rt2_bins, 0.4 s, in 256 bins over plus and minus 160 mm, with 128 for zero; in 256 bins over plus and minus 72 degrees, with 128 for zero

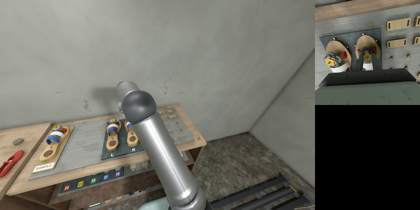R 601 190 106, 0 0 -100, -5 -100 1, 24. Base. Camera 17 129 625, 77 -19 -60, -24 -97 0

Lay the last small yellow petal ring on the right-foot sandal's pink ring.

0 128 128 127 128 128 128 174 128 128 128
